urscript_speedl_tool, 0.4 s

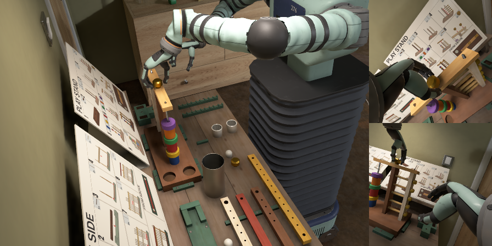R -73 672 1136, -27 71 -65, -85 -50 -19, 46, tips 12 10 105, 18 69 105, 4 68 105. L -135 584 902, 1 100 0, 96 -1 29, 33, tips 13 -17 104, 18 -62 105, 3 -62 105. Base. Camera 882, -6 64 77, 100 9 0

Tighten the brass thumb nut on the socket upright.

speedl(in_tool([-0.002, 0.000, -0.001, 0.00, 0.00, 0.00]), a=5) # right
rq_move(109) # right
set_thumb([0.000, 0.000, 0.000]) # right
set_index([0.000, 0.000, 0.000]) # right
set_middle([0.000, 0.000, 0.000]) # right
speedl(in_tool([0.002, -0.002, -0.002, -0.01, 0.01, -0.35]), a=5) # left
rq_move(151) # left
set_thumb([0.000, 0.000, 0.000]) # left
set_index([0.000, 0.000, 0.000]) # left
set_middle([0.000, 0.000, 0.000]) # left
set_base([0.000, 0.000, 0.000])
